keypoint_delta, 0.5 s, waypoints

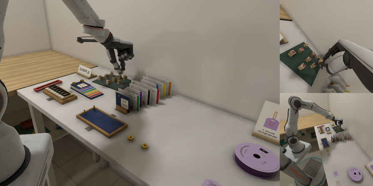R -76 351 987, 27 96 7, 40 -18 90, 0, tips 32 49 176, 30 83 180, 8 57 91, -14 53 84, -30 53 77. Base. Camera 444, 2 44 90, 100 -4 0

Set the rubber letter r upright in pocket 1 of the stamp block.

R484481455449502546465501533t500504499i500496499m500500500r500500499l501500500
